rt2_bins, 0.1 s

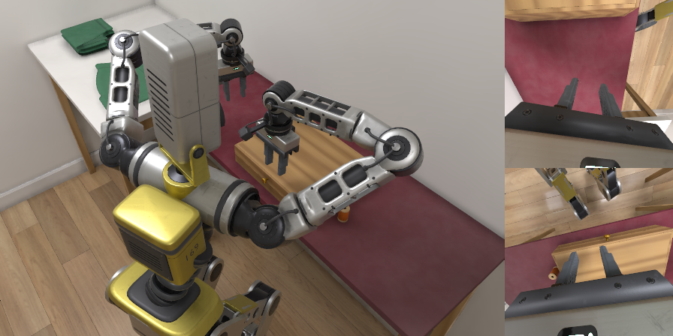R 249 -110 150, -3 2 -100, 33 94 1, 40. L 463 163 141, 0 0 -100, -81 58 0, 40. Base. Camera -443 -512 934, 59 40 -70, 54 -84 -3

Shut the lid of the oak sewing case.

0 126 123 132 128 128 128 161 128 128 128 128 128 128 163 128 128 128
